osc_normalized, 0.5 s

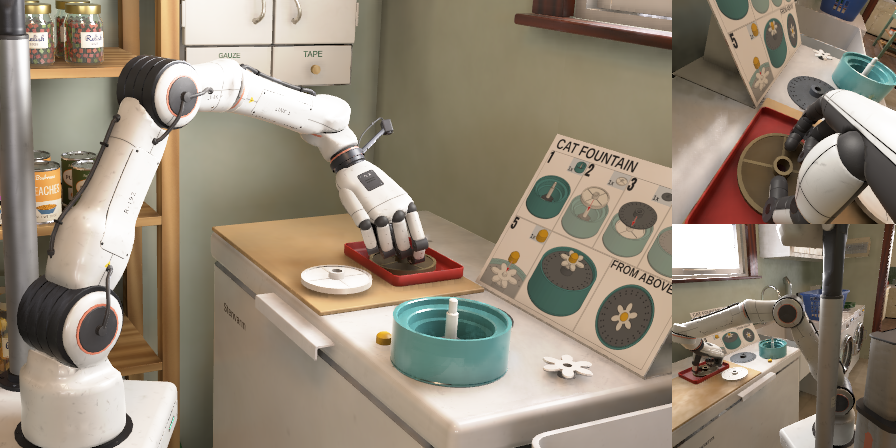R 561 393 25, 29 15 -95, 48 -88 0, 24, tips 24 35 155, 24 98 157, 9 62 104, -14 56 89, -31 58 80. Base. Camera 441 -1340 596, 0 96 -28, 100 2 4

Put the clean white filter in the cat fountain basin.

[-0.392, -0.347, 0.312, 0.003, -0.001, -0.035, 0.77, 0.004, 0.041, -0.013, 0.003, -0.039, -0.011, -0.004, 0.000, -0.019, 0.001, 0.005, -0.007, 0.005, -0.003, -0.007, 0.000, 0.000, 0.000]
